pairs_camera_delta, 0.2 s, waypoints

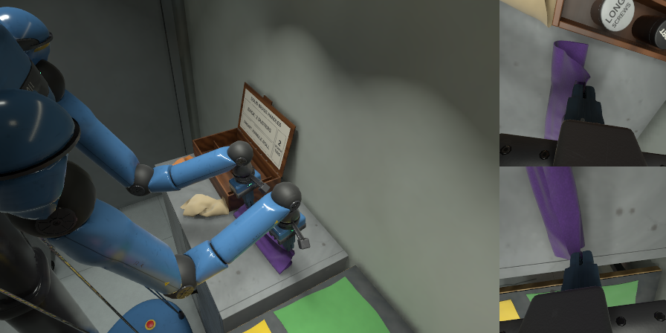R 115 234 932, 11 71 70, 82 -46 34, 2. L -3 120 1066, 11 71 70, 82 -46 34, 2. Base. Camera 880, 0 -76 -65

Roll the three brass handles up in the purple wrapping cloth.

R: position x=+15 y=+1 z=+14 rotation rx=-1.7 ry=-1.4 rz=+1.6 grip=+3 | L: position x=+15 y=+1 z=+14 rotation rx=-1.7 ry=-1.4 rz=+1.6 grip=-1 | base forward=+0 left=+0 turn_left=+0.0
